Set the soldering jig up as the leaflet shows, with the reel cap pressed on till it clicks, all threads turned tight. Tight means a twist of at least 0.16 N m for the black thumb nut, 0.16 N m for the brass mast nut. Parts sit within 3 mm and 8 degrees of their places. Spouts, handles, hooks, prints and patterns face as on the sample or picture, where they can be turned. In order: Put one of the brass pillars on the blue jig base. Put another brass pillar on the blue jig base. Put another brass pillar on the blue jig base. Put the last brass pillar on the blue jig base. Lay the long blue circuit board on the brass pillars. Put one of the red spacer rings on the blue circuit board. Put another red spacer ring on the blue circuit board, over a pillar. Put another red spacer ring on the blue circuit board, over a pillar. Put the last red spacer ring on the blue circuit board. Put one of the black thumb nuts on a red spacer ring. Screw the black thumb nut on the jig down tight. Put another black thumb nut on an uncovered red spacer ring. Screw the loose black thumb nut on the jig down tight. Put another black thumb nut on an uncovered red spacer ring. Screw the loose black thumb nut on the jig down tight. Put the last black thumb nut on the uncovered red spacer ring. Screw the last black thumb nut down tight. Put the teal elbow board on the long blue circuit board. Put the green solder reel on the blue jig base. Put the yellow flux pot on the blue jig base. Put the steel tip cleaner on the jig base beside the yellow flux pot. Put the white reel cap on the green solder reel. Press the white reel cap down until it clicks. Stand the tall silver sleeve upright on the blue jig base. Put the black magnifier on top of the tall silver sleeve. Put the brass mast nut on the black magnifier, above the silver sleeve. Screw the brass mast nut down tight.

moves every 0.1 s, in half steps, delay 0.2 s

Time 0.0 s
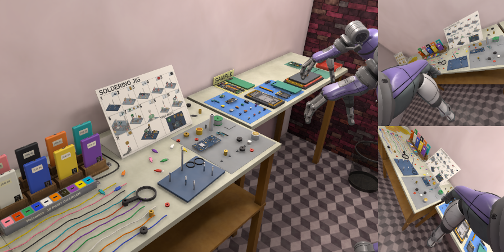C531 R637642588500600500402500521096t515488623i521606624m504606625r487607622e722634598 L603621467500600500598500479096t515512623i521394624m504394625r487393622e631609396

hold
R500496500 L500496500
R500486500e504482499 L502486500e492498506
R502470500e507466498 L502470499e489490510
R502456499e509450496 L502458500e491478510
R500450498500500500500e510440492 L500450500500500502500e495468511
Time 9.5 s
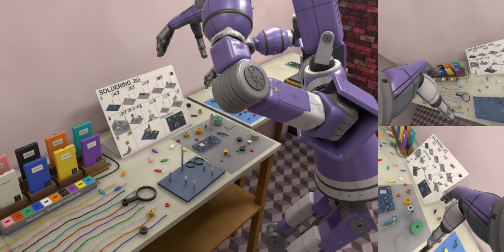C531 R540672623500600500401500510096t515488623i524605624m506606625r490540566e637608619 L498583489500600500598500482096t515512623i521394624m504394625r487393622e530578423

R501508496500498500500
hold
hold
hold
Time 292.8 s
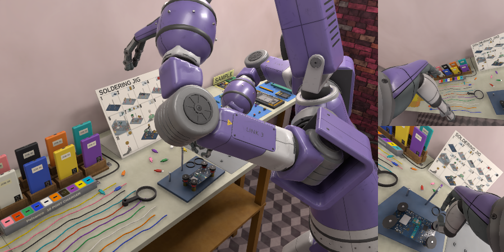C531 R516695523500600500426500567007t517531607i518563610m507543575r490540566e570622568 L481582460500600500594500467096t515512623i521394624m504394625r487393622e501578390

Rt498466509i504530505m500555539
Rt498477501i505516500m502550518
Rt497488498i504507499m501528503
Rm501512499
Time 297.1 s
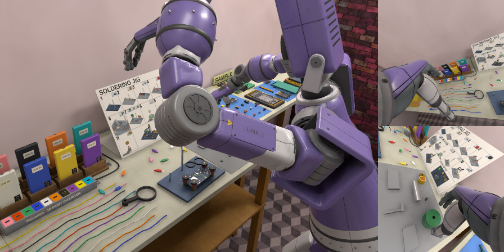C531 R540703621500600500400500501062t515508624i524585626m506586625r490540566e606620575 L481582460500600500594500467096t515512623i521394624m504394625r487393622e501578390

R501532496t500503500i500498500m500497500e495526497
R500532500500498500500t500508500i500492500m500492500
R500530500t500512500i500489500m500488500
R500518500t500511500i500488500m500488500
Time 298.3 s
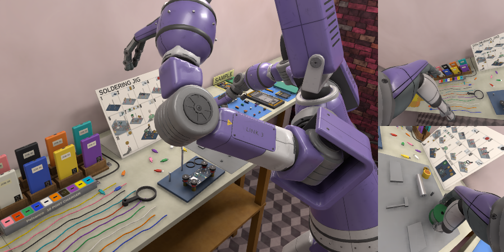C531 R540713620500600500400500500036t515521624i524571625m506571625r490540565e603628574 L481582460500600500594500467096t515512623i521394624m504394625r487393622e501578390

R490466489m500494498r500500497
R471456468500498500500i499492498
R452452443500496500500r500500497
R438452425500494500500
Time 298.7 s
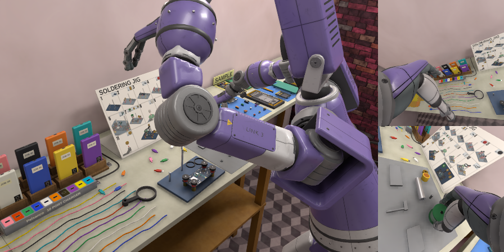C531 R539709619500600500400500500034t515522624i524572626m506570625r490540562e605626574 L481582460500600500594500467096t515512623i521394624m504394625r487393622e501578390

R438454417500494500500m500496499r500501497
R438458413498494500500
R443462412498494500500
R445464411500494500500r500501498
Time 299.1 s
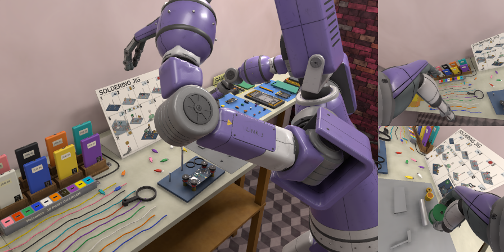C531 R526699603500600501400500496034t515522624i524571625m506570625r490541558e609620575 L481582460500600500594500467096t515512623i521394624m504394625r487393622e501578390

R446464409500494500500
R449464405498494501500
R451466406498494501500r500501499
R451466402500492500500
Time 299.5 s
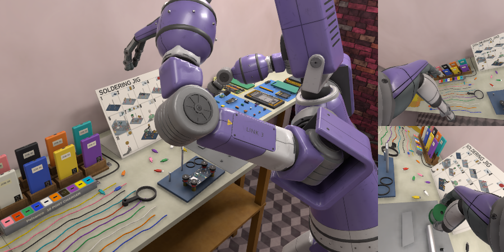C531 R515692585501600501400501492034t515522624i524571625m506570625r490542556e607618575 L481582460500600500594500467096t515512623i521394624m504394625r487393622e501578390

R453468402500494500500e461492501
R456470401498494500500
R456470399498494500500
R460474400500494500500
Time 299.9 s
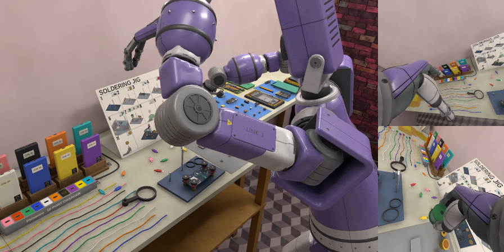C531 R505685565500600500401500487034t515522624i524571625m506570625r490543556e601617575 L481583460500600500594500467096t515512623i521394624m504394625r487393622e501578390

R459476396500494500500
R464482395500494500500
R464486391498494500500e435500487
R469492390500492502500
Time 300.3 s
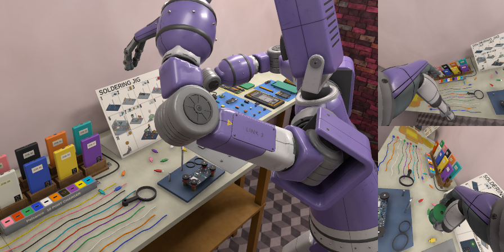C531 R497680544500600500402500483034t515522624i523571625m506570625r490543556e591617574 L481582460500600500594500467096t515512623i521394624m504394625r487393622e501578390

R472500395500492502500
R478522396500494500500
R482542403500494500500
R491566428
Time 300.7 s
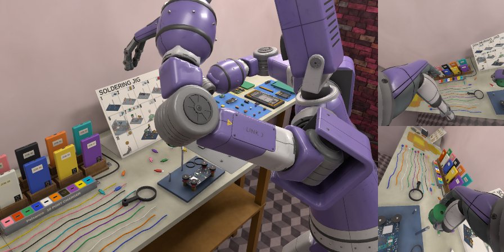C531 R490680519500600500403500477034t515522624i523571625m506570625r490543556e573620569 L481582460500600500594500467096t515512623i521394624m504394625r487393622e501578390

R496578456498496500500e471540477
R501574478e483532484
R500552492500498502500
R500528500
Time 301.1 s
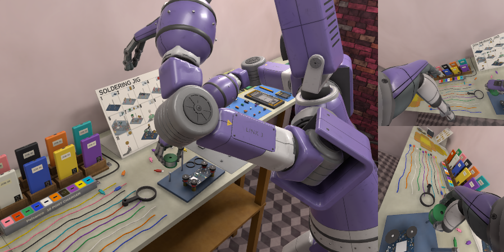C531 R489693508501600500403501475034t515522624i523571625m506570625r490543556e566626565 L481582460500600500594500467096t515512623i521394624m504394625r487393622e501578390

R500508500
R500498500500500500500
hold
R500500502
R497504503
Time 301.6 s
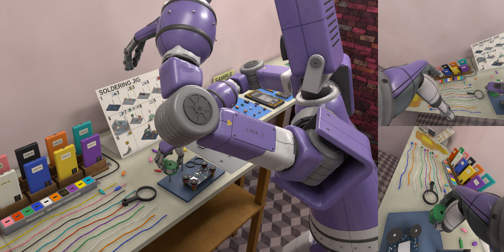C531 R489698508500600500403500474034t515522624i523571625m506570625r490543556e566630563 L481582460500600500594500467096t515512623i521394624m504394625r487393622e501578390

R497508503
R498510501
R500510502
R500510502
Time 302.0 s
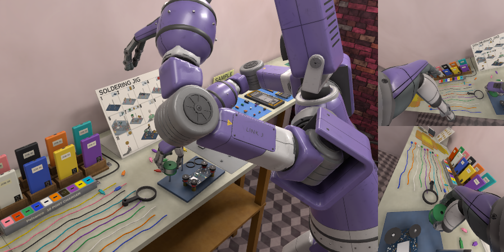C531 R488699508500600500403500474034t515522624i523571625m506570625r490543556e566630563 L481582460500600500594500467096t515512623i521394624m504394625r487393622e501578390

R500512500
R500512500
R500512500
R500510500
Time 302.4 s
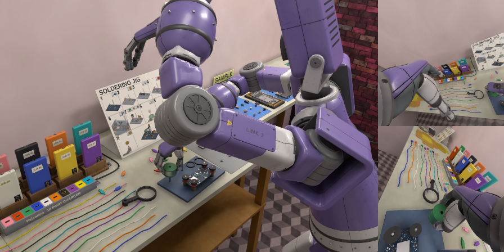C531 R488701508500600500403500474033t515522624i523571625m506570625r490543556e566631563 L481582460500600500594500467096t515512623i521394624m504394625r487393622e501578390

R500512500
R500512500
R500512500
R500510500
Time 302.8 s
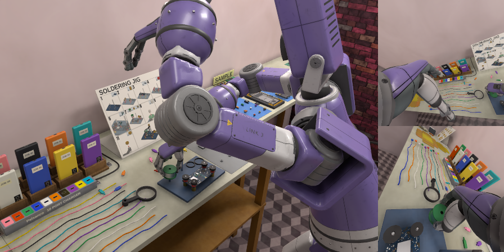C531 R488704508500600500403500474033t515522624i523571625m506570625r490543556e565632562 L481582460500600500594500467096t515512623i521394624m504394625r487393622e501578390

R500510500
R500512500
R500512500
R500512500
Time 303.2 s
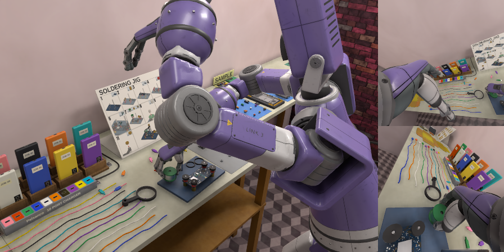C531 R488707508500600500403500474033t515522624i523571625m506570625r490543556e565634562 L481582460500600500594500467096t515512623i521394624m504394625r487393622e501578390

R500510500
R500510500
R500510500
R500512500
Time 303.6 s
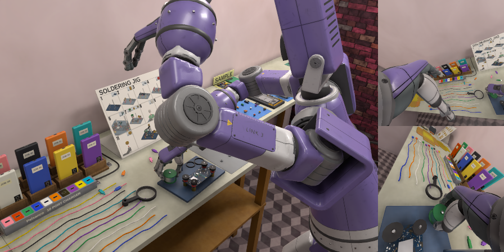C531 R488709508500600500403500474033t515522624i523571625m506570625r490543556e565635561 L481582460500600500594500467096t515512623i521394624m504394625r487393622e501578390

R500512500500500498500
hold
hold
hold
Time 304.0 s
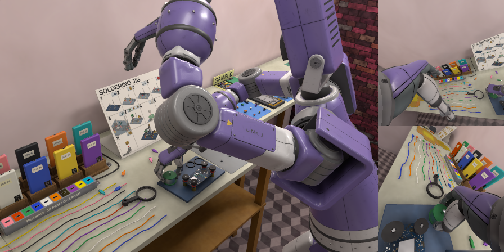C531 R488711508501600500403501474033t515522624i523571625m506569625r490543556e565636561 L481582460500600500594500467096t515512623i521394624m504394625r487393622e501578390

Rt500506499i500497500m500498500
Rt500501500i500500501m500499500
Rt500499500i500501500m500501500
Rt500498500i500501500m500502500
Rt500498500i500502499m500503500
Rt500497500i500503500m500504500
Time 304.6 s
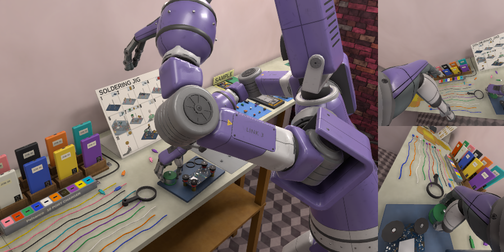C531 R488711508501600500403501474037t515520625i524573626m506571625r490543556e565636561 L481582460500600500594500467096t515512623i521394624m504394625r487393622e501578390

Rt500492500i500508500m500511500r500499504
Rt500490500i500510500m500516500r500498506
R500500500m500510500r500498508
Rm500504500
Rm500499500r500500504
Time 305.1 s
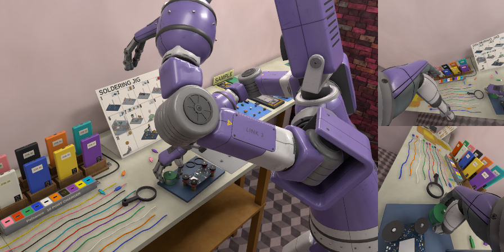C531 R488711508501600500403501474052t515514625i524580626m506581625r490542559e565636561 L481582460500600500594500467096t515512623i521394624m504394625r487393622e501578390

hold
Rr500500502
hold
R500488500500502500500t500505500i500495500m500495500
R500470500500504500500
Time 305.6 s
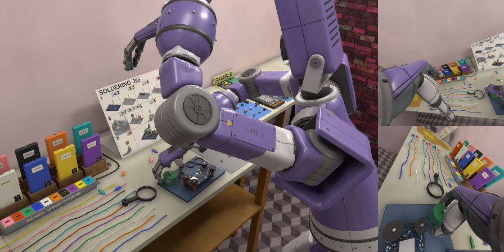C531 R488711508501600500403501474060t515509625i524584625m506584625r490541566e565636561 L481582460500600500594500467096t515512623i521394624m504394625r487393622e501578390

R501442502500510500500i500495500m500495500e504472511
R505416505500518500500t500504500i500495500m500495500e506462516
R513400515500528500500t500504500m500496500e515458522
R526402531500534500500t500504500m500497500e528458527
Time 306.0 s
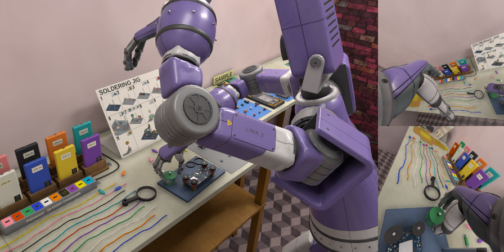C531 R489700509501600500402501481049t515514625i524578625m506578625r490540566e566632563 L481582460500600500594500466096t515512623i521394624m504394625r487393622e501578390

R534418547500536500500
R541440561500538500500t500507499i500496499m500497499r500500498
R543468570500538498500t500501500i500499500m500499500r500499500
R542484576502538499500r500500501
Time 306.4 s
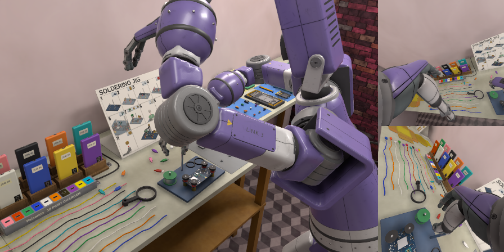C531 R494684516500600500400500503043t515518625i524575625m506575625r490540566e571626567 L481582460500600501594500467096t515512623i521394624m504394625r487393622e501578390

R539496579500540498500m500501501r500500501
R534504580500540500500i500501500
R530512581500538500500e546488513
R529516583502538500500
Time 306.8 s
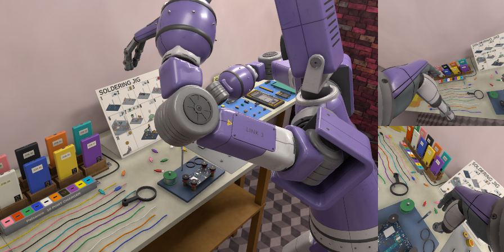C531 R502681531500600500405501531041t515519625i524574625m506575625r490540566e583623572 L481582460500600500594500467096t515512623i521394624m504394625r487393622e501578390

R525518584502538500500
R524524582500540498500
R519524583500540498500
R518528587500540500500
